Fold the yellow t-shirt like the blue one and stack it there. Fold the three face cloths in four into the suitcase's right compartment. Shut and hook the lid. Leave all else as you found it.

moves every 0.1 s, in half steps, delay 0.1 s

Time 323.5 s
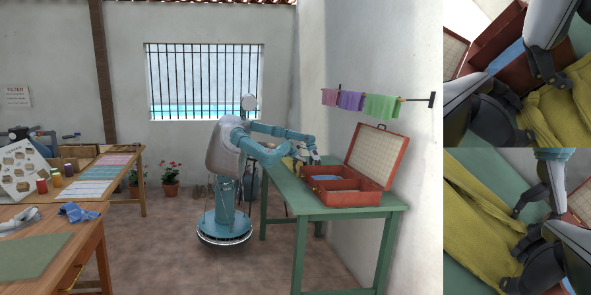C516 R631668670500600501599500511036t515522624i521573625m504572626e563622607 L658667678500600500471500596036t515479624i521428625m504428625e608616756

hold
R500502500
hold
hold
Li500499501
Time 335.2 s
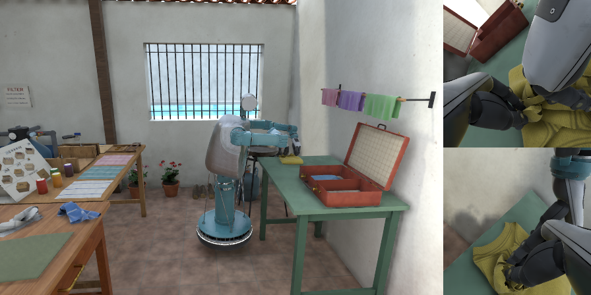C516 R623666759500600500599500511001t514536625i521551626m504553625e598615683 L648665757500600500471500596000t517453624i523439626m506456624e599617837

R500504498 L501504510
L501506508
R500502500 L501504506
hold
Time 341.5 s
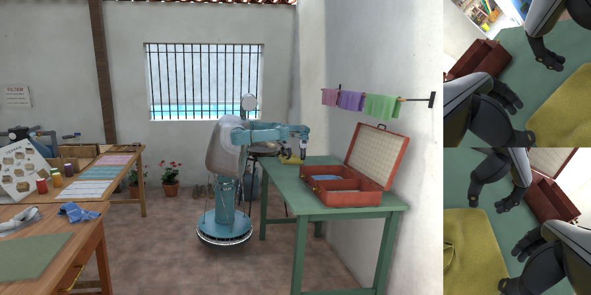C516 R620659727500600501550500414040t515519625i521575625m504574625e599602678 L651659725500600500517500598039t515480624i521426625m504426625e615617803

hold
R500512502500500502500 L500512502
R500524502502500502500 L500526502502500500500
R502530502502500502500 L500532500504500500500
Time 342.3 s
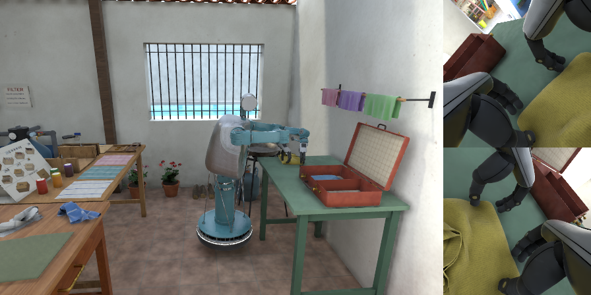C516 R620667728498600503550504414040t515519625i521575625m504574625e599607678 L651667725501600503517496598039t515480624i521426625m504426625e614620803

L500506500502500500500t500501501
hold
hold
hold
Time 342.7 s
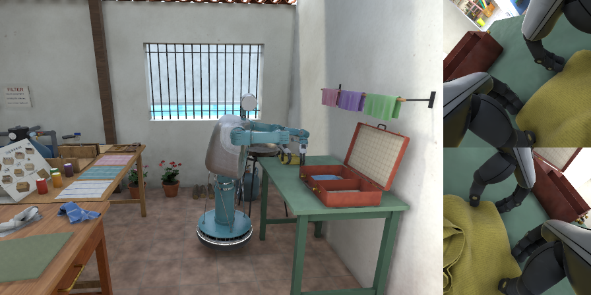C516 R620669728498600504550504414040t515519625i521575625m504574625e599608678 L651669726501600505517495598040t515481625i521426625m504426625e614621802

R500502500 L500504500
R500504500
L500504500
R500504502 L500504502
hold
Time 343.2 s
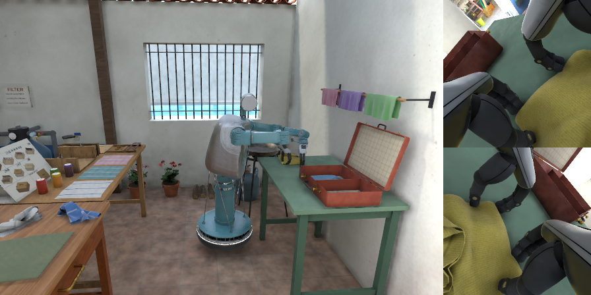C516 R620669728498600504550504414040t515519625i521575625m504574625e599609678 L651669726501600505517495598040t515481625i521426625m504426625e614621802

R500504500 L502504500
R500504500 L502504500
R500504500i501500500 L500504500t500501499
R500504500
hold
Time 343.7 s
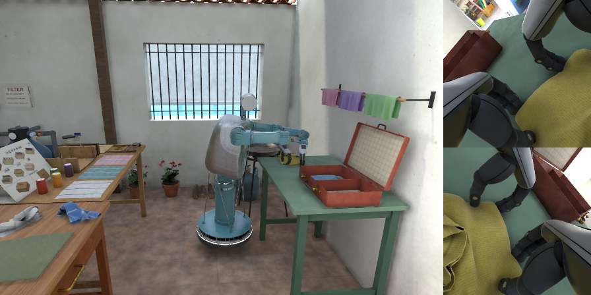C516 R620670728498600504550504414040t515519624i521574625m504574625e599609678 L651670726501600505517495598040t515481624i521426625m504426625e614622802

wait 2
R500504500500502500500t500504500i500496500m500496500 Lt500498501i500503500m500504500
Rt500505500i499495500m500495500 Lt500497501i500505500m500505500
R500504500500500500500t500505500m500495500 Lt500496500m500505500
Rt500505500i500495500m500495500 L500504500t500495500i500505500m500505500
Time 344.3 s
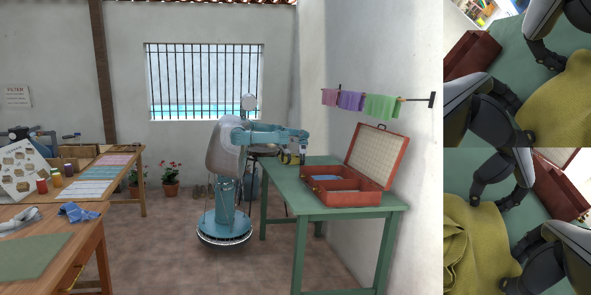C516 R620670728498600504550505413034t515522625i521571625m504570625e599609678 L651670726501600505517495598035t515479624i521429625m504430625e614622802

Rt500505500i500495500m500495500 Li500505500m500505500
R502506498t500505500i500495500m500495500 L500506500t500496500i500505500m500505500
Rt500506500i500495500m500495500 Lt500495500i500505500m500505500
Rt500507500i500494500m500495500 Lt500494500i500505500m500505500
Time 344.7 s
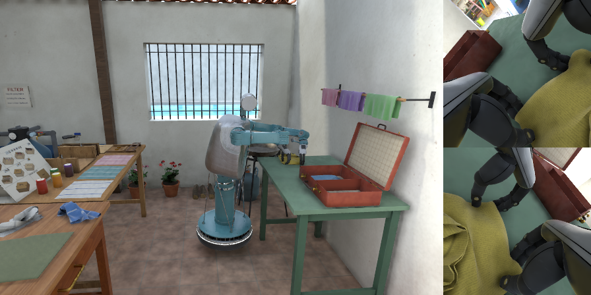C516 R620670728498600505550505413026t515524625i521566626m504565625e599609678 L651670726502600505517495598027t515477625i521435625m504436625e614622802

Rt500502500i500494500m500495500 Lt500494500i500505500m500505500
Rt500501499i500493500m500495500 L502506500t500493500i500506500m500505500
R500506498i500493500m500494500 Lt500498500i500506500m500505500
Ri500492499m500494499 Li500506500m500506500
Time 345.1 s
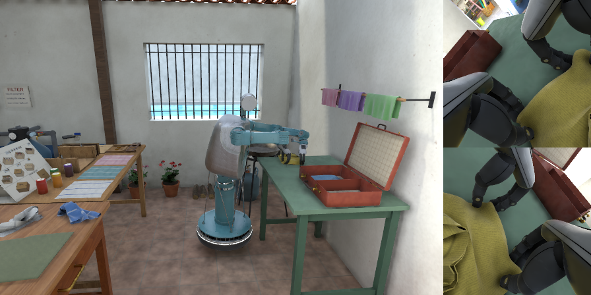C516 R620670728498600505550505413020t515524625i521560626m504559626e599609678 L651670726502600505517495598019t515475625i521440626m504442626e614622802

R500504500i500491499m500494500 Lt500499499i500507499m500506499
Ri500492499m500494500 Li500508499m500506499
R500506500i500492499m500494500 L500504500i500507499m500505500
Ri499492498m500493499 Li500507498m500505500
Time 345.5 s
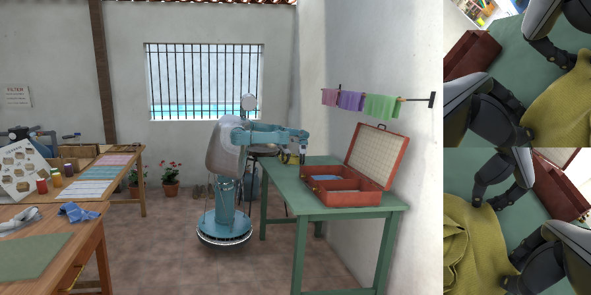C516 R620670728498600504550505413014t515524625i522554627m504552626e599609678 L651670726501600505517495598014t515476625i522446626m504449625e614622802

Rt501511498i499492497m500496498 L502506502t500494500i499505499m500501500
Rt502522495i498487495m500494496 Lt501483497i498509497m500503498
Rt503531490i498482491m501491494 Lt502473492i498516493m500506496
Rt503529490i498482491 Lt503469489i498520491m501509495
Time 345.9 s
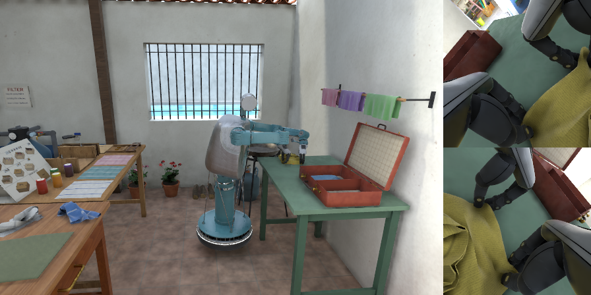C516 R620670728498600505550505413005t515528624i521549625m504548625e599609678 L651670726501600505517495598004t515471624i520450625m504452625e614622802

Ri498481491
Rt503528490m500491495 Li501518491m500506497
Rm500490495 Lt503473489i499518491m499507497
Rt503529489m499490495
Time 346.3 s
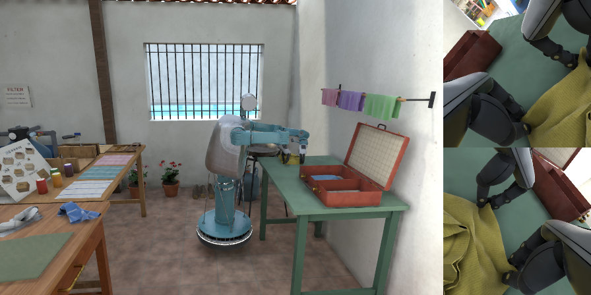C516 R620670728498600505550505413004t515529624i521548625m506548625e599609678 L651670726501600505517495598000t515467624i521452625m504457622e614622802

Lt503474490i497520490
hold
L502506500t503474490i497520490
Lt503474490
hold
R500508500
hold
R500506500
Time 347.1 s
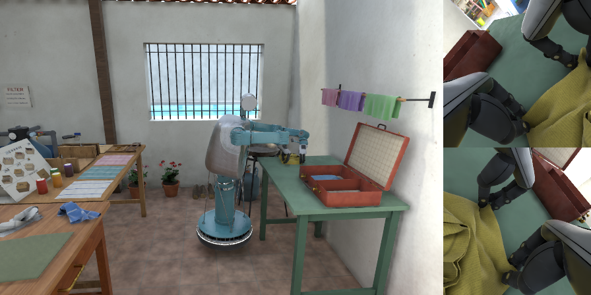C516 R620670728498600504550505413003t515529624i521548625m508547625e599609678 L651670726501600505517495598000t515465624i521451625m504459622e614622802

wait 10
R499494504498500500500 L500492504498500500500
R497482508496500500500 L501480510496500500500
R497474512496500499500 L502470514496502500500
R498470514496498499500 L500466514496502500500
R497472512496498499500 L499466512496500502500
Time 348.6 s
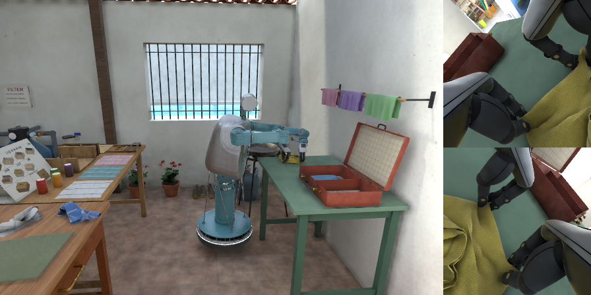C516 R620666730498600503550503413003t515529624i521547625m508548625e599608680 L651666727501600503517497598000t514464624i522450625m504459622e614621805

R497472512 L499470512496500502500
R497472510498500498500e497476512 L499470512
R499474510498500498500e496472515 L501470512498500500500
R499484506498500498500e497482510 L501480508
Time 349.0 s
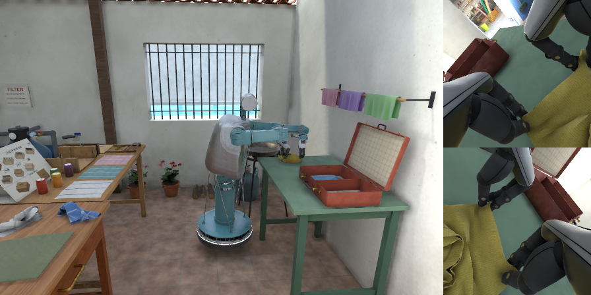C516 R620660732499600501550501413003t515529624i521547625m508548625e599604683 L651660730500600501518499598000t514464624i522450625m504459622e614619807

L500494502498500500500
L500502500
R500500500
hold
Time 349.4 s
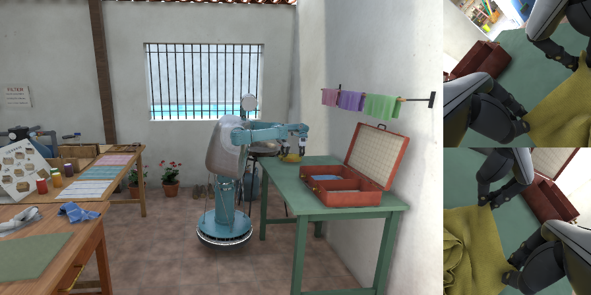C516 R620658733500600500550500413003t515529624i521547625m508548625e598601684 L651657731500600500517500598000t514464624i522450625m504459622e614618809

hold
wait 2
R499484508 L499482508
R500466514e494470513 L498464514
R500458516e490458517 L498454518
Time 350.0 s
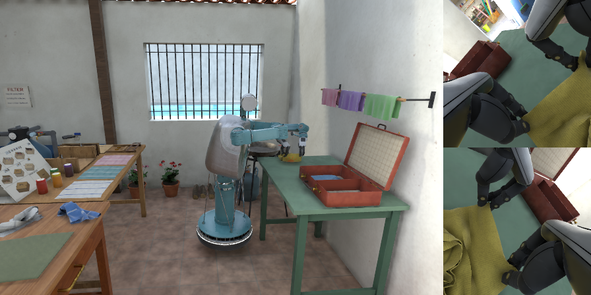C516 R620657733500600500550500413003t515529624i521547625m508548625e598601685 L651656731500600500517500598000t514464624i522450625m504459622e614617809

R500458516e490462515 L498456518
R500458516e490466515 L496458519
R502458514e490468515 L498456518
R500458516e488468516 L498454518
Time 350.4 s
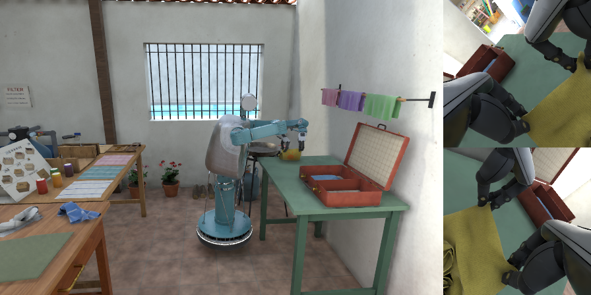C516 R620648737500600500550500413003t515529624i521547625m508548625e596593688 L650646735500600499517501598000t514464624i522450625m504459622e613613812

R500458516i497482491e488470514 L496456519
R500460516e486468516 L496458521
R500458514m497490495e483464512 L498456518
R499454510e483462510 L499452510
